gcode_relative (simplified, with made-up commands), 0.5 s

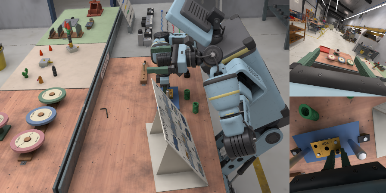R 376 -53 75, -1 0 -100, -1 100 0, 18. L 412 410 512, 99 -11 -7, -10 -98 16, 110. Base. Camera 363 1425 1013, 7 -84 -54, -100 -4 -7

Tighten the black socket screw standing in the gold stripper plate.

T1 G91 G1 X0.0 Y0.0 Z0.0 A0.2 B-0.1 C58.9 S18.5
